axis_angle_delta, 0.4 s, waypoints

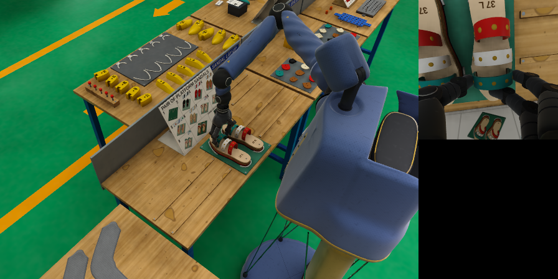R 577 -235 86, -3 5 -100, 33 94 4, 46, tips 0 -37 176, 15 51 179, -15 12 171. Base. Camera 52 930 1484, 30 -59 -74, -89 -46 0

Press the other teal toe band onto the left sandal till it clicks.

position: 0.2 0.1 -0.9; rotation: -0.52 -0.85 0.00 1.6; gripper: 3.1; thumb: 0.0 3.0 -1.0; index: 0.0 -4.5 -1.1; middle: 0.0 0.0 0.0
base: 0.0 0.0 0.0
